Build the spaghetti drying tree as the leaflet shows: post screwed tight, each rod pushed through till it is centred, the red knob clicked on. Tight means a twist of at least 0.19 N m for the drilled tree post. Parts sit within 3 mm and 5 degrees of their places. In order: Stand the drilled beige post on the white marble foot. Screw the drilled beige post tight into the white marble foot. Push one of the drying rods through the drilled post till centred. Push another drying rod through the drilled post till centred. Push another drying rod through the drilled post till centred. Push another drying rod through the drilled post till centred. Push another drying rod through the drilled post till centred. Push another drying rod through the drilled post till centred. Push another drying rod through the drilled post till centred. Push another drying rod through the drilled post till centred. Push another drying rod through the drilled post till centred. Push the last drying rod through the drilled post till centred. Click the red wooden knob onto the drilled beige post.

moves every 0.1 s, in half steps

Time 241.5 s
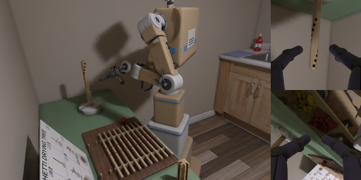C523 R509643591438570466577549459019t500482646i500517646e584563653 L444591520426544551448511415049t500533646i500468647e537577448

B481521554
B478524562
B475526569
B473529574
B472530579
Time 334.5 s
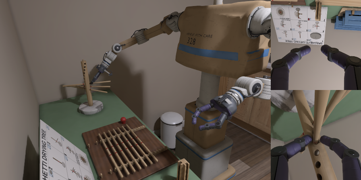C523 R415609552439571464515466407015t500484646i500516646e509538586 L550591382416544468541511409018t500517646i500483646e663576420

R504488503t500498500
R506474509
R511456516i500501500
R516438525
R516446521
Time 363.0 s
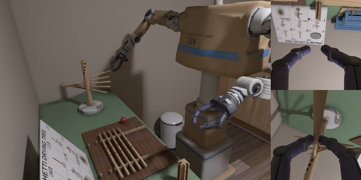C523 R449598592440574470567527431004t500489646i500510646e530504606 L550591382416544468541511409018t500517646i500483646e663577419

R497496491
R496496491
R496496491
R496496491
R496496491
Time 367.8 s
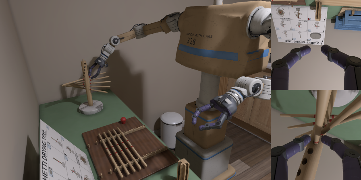C523 R413598557440574469568526431018t500482646i500517647e507528588 L550591382416544468541511409018t500517646i500483646e663577419

R511472498
R519452497
R527436499
R526442501
R516470501
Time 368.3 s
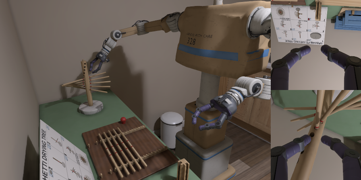C523 R417587557440574469568526431018t500483646i500517647e511522593 L550591382416544468541511409018t500517646i500483646e663577419

R504490499500500500500
R500496498
hold
hold
hold
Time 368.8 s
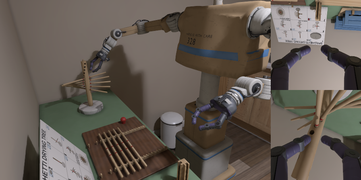C523 R417586557440574469568526431018t500483646i500517647e511522594 L549591382416544468541511409018t500517646i500483646e663577419

R536482478502488502500
R569470454504478503500
R587474436506472503500
R584488428504470503500
R579500423504468503500
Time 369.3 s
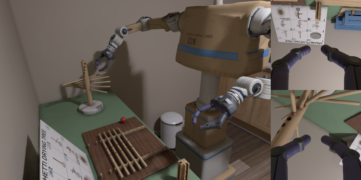C523 R433582545444574461578530445018t500483646i500517647e518516599 L550591382416544468541511409018t500517646i500483646e663577419

R575508422504468503500
R574514418503468505500
R570518419503468505500
R566522418503468505500
R562530418503470505500
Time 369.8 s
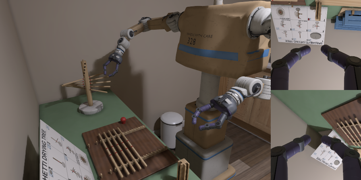C523 R451587524454573450589535470018t500483646i500517647e517518599 L550591382416544468541511409018t500517646i500483646e663577419

R558534417501470504500
R556540417501470504500e472534473
R552544418501472504500
R548546417503472507500
R545550421501472506500
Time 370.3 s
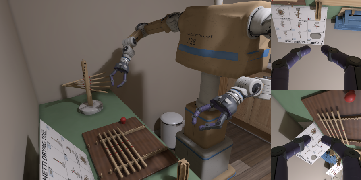C523 R464598502465573441592539494018t500483646i500517647e510528591 L549591382416544468541511409018t500517646i500483646e663577420

R543554418501472506500
R539556422501474504500
R537560421501476504500
R533564421501476506500
R528564422501476506500
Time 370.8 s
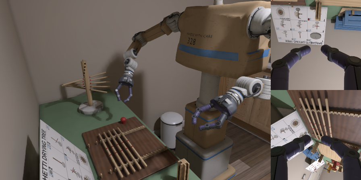C523 R474615481477572434588544517018t500483646i500517647e505543577 L550591382416544468541511409018t500517646i500483646e663577420

R528566424501478504500
R523568427499478504500
R521572431499478506500
R515572430499480506500
R513578429499482504500
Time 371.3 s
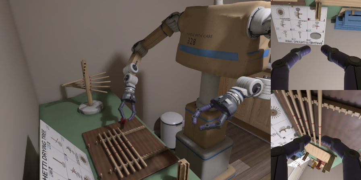C523 R480634461488571430581547534018t500483646i500517647e504557556 L550591382416544468541511409018t500517646i500483646e663577420

R507572438499484504500
R505546462501490504500
R502512488
hold
hold
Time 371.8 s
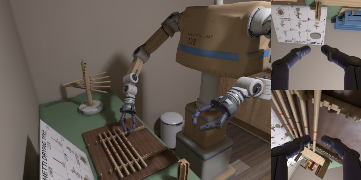C523 R481644452492571430577549541018t500483646i500517647e506562543 L550591382416544468541511409018t500517646i500483646e663577420

hold
hold
R500498500
R498500500
hold
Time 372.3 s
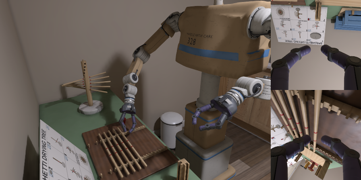C523 R480645452492571430577549541018t500483646i500517647e506562543 L550591382416544468541511409018t500517646i500483646e663577420

hold
R502496502
hold
R501506492
R499524473498502500500
R498532465
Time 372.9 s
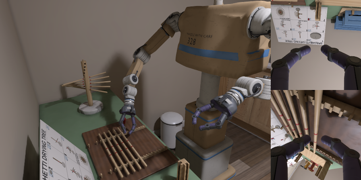C523 R480647450492570429578549540018t500483646i500517647e507563539 L550591382416544468541511409018t500517646i500483646e663577420

R499526471
R500518480
R499514484
R500510488
hold
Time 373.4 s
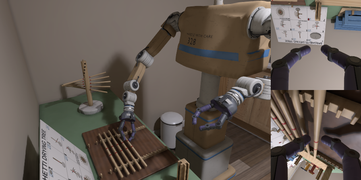C523 R479653444492570429578549540018t500483646i500517647e511565527 L550591382416544468541511409018t500517646i500483646e663577420

hold
hold
R502498502
hold
R502498500
R502498500
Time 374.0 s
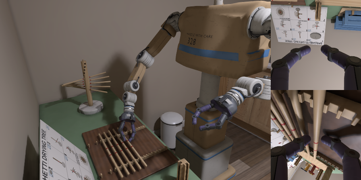C523 R479653444492570429578549539018t500483646i500517647e511565526 L550591382416544468541511409018t500517646i500483646e663577420

hold
R502498502
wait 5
R504496501
hold
hold
hold
Rt500504501i500494500
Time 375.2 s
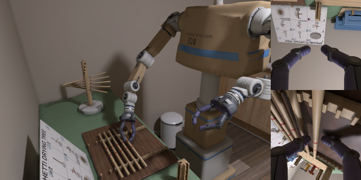C523 R479653444492570429578549539018t500483646i500517647e511565526 L550591382416544468541511409018t500517646i500483646e663577420

R502496502
Rt500505500
Rt500506500i500494500
Rt500506500i500494500
Rt500501499i500498499
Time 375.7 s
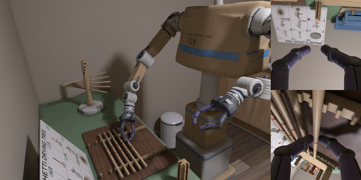C523 R479653444492570429578549539006t500488647i500511648e511565527 L550591382416544468541511409018t500517646i500483646e663577420

Rt500505497i500492496
Rt500510495i500485492
Rt500513494i500482491
hold
hold
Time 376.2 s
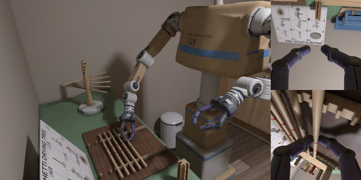C523 R479653444492570429578549539004t500489646i500510646e511565527 L550591382416544468541511409018t500517646i500483646e663577420

hold
Rt500506498i500491497
Rt500500501i500499500
Rt500498500i500502500
Rt500496500i500504500
Rt500494499i500506499
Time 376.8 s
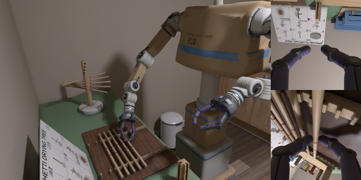C523 R479653444492570429578549539011t500486646i500513647e511565527 L550591382416544468541511409018t500517646i500483646e663577420

Ri500506499
Ri500504500
hold
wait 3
R500498500
hold
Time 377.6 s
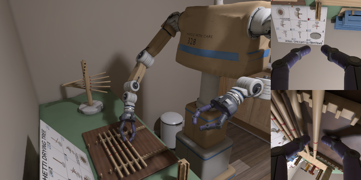C523 R479653444492570429578549539020t500482646i500518647e511565526 L550591382416544468541511409018t500517646i500483646e663577420

hold
hold
Rt500505500i500495500
hold
Ri500495500
Rt500505500i500495500
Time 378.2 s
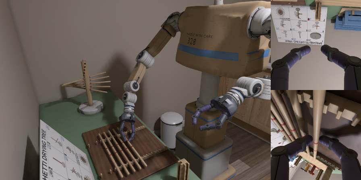C523 R479653444492570429578549539010t500486646i500513647e511565526 L550591382416544468541511409018t500517646i500483646e663577420

Rt500505500i500495500
Ri500495500
Rt500502499i500495498
Rt500506497i500489495
Rt500511494i500483491
Rt500512494i500483491
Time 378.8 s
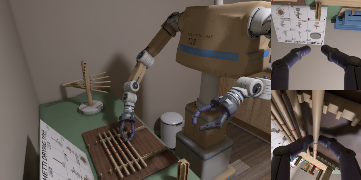C523 R479654444492570429578549539005t500489646i500510646e511565526 L550591382416544468541511409018t500517646i500483646e663577420

Rt500512495i500482492
Ri500483492
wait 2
R502484502
R502468502
R501446508500500498500
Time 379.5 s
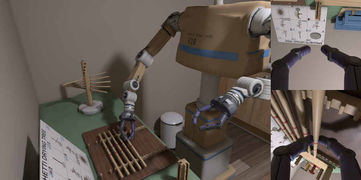C523 R479651444492570430578549539004t500489646i500510646e509565529 L550591382416544468541511409018t500517646i500483646e663577420

R502428513
R502414521500502498500
R503406527501504496500
R500404533501506496500
R496400534499506496500e471450558
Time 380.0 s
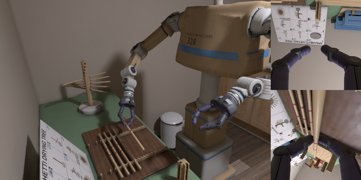C523 R479629449490571431580547537004t500489646i500510646e501556547 L550591382416544468541511409018t500517646i500483646e663577420

R494402535499506494500
R489400539501508494500
R487406540501508492500
R482406543499508492500
R477410547499508492500
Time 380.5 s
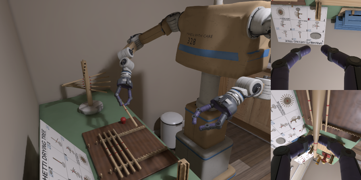C523 R476605460489572431585543531004t500489646i500510646e497543560 L550591382416544468541511409018t500517646i500483646e663577420

R473410550501510492500
R466418553502512490500
R459424556500514490500
R455440557500514490500
R451452558500514488500
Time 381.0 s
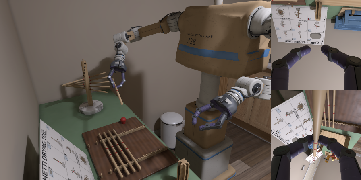C523 R466585474486573433591536521004t500489646i500510646e496531571 L550591382416544468541511409018t500517646i500483646e663577420

R448468553500514490500
R455482545499512492500
R475490526
R492494509
hold
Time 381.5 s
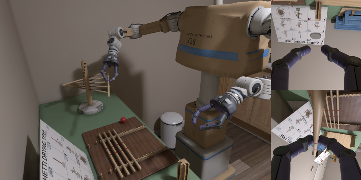C523 R457581483486573434594530513004t500489646i500510646e497527575 L549591382416544468541511409018t500517646i500483646e663577420

hold
hold
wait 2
R505498497
hold
hold
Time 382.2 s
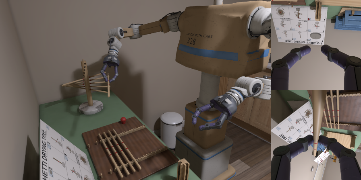C523 R457581483486574434594531514004t500489646i500510646e497527574 L550591382416544468541511409018t500517646i500483646e663577420

R502496500
hold
B501498497
B504492487
B508484473
B511475459
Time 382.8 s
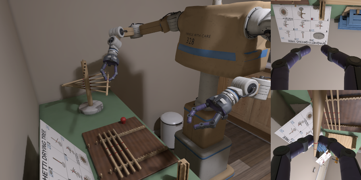C523 R454581490483574435595531510004t500489646i500510646e498527580 L543592385415544471537511408018t500517646i500483646e658577419

B514467447
B517460436
B519455428
B520453424
B520453424
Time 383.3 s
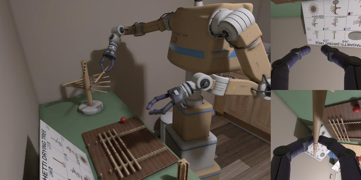C523 R443581538468574440594531488004t500489646i500510646e507527615 L506591416411544491515511402018t500517646i500483646e626577422

B519453425
B517457431
B516462439
B514469450
B511477462
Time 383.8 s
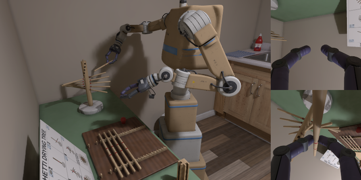C523 R444581589455573449589531466004t500489646i500510646e524527649 L476591456411544512492511401018t500517646i500483647e594576432

R502496493 B506486477
hold
hold
hold
hold
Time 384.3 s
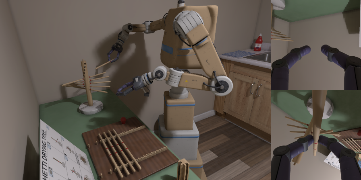C523 R446581596453574451587531463004t500489646i500510646e528527654 L473591462412544516487511401018t500517646i500483647e589576435

hold
hold
hold
hold
R491506516499504498500
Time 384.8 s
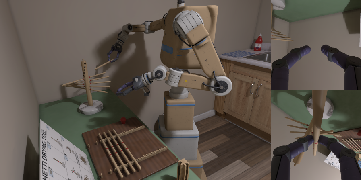C523 R445581597453574451587531462004t500489646i500510646e528527654 L472591463412544516488511401018t500517646i500483647e589577435

R478518536499508496500
R465538543496510495500
R460550535496510495500
R462542508499508496500
R470524484
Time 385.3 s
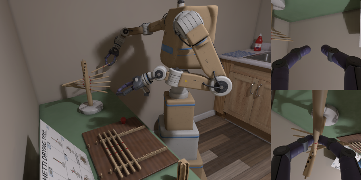C523 R436591605453574452586526455004t500489646i500510646e523531650 L472591462412544516488511401018t500517646i500483647e589577435

R482508481
hold
hold
hold
hold
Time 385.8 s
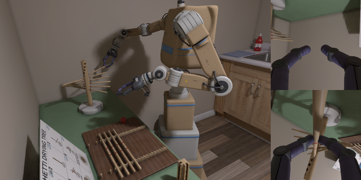C523 R434593603453574453585526455004t500489646i500510646e520532647 L472591462412544516488511401018t500517646i500483647e589576435

hold
R502496495
R499496492
R498494490
R498494490
R498494490
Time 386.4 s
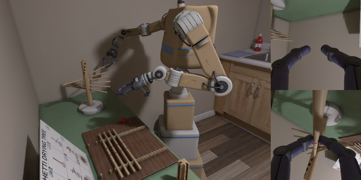C523 R433592601453574453585526455004t500489646i500510646e519532647 L472591462412544516488511401018t500517646i500483647e589577435

R498496488
R498496488
R496496489
R496496491
R498496490
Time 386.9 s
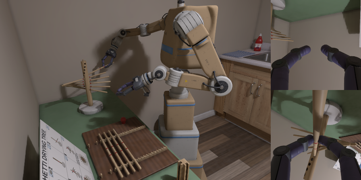C523 R432592599453574453585526455004t500489646i500510646e518532645 L472591462412544516488511401018t500517646i500483647e589577435

R498496490
R498496488
R498496490
hold
hold
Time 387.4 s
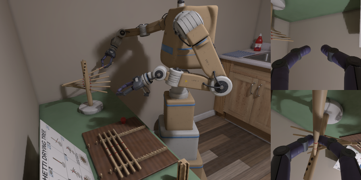C523 R431592597453574453585526455004t500489646i500510646e517532644 L472591462412544516488511401018t500517646i500483647e589577435

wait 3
Rt500512494i500484493
hold
hold
R498498490498500501500
R492500479
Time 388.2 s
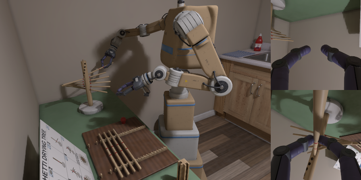C523 R430592596453574452585526455004t500490645i500510646e516532644 L472591462412544516488511401018t500517646i500483647e589577435

R484500465
R478500455499500503500
R475498445
R470498439
R469496435
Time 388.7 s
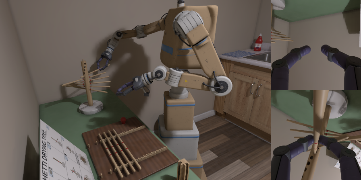C523 R423593583452573452585526455004t500490645i500510646e509534636 L472591462412544516488511401018t500517646i500483647e589577435

R469496435
R469496435
R469496435
R469496437
R473496442
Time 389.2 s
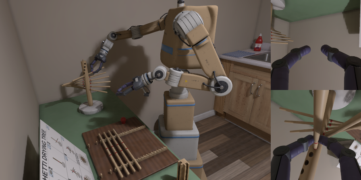C523 R415593567452573451585526455004t500490645i500511647e500533621 L472591462412544516488511401018t500517646i500483647e589576435

R479496452
R483496462
R487496473
R494496483
R499496492
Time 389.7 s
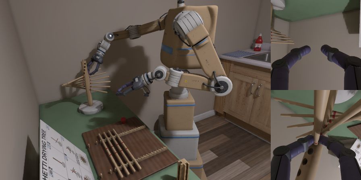C523 R410593559452573452585526455004t500490645i500511647e496532611 L472591462412544516488511401018t500517646i500483647e589576435

hold
hold
hold
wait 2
R505496502
hold
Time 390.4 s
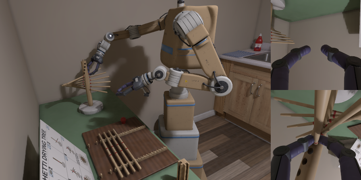C523 R410593559452573452585526455004t500490645i500511647e495532610 L472591462412544516488511401018t500517646i500483647e589576435

hold
Rt500511495i500482492
hold
Rt500509496i500487494
Rt500503499i500495498
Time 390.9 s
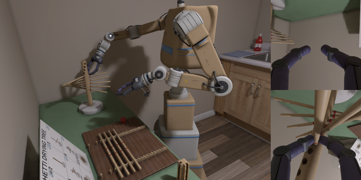C523 R410593559452573452585526455004t500490645i500511647e496532611 L472591462412544516488511401018t500517646i500483647e589576435

Rt500499500i500501500
Rt500497500i500503500
Rt500495500i500505500
Rt500493500i500506500
Rt500495500i500504500
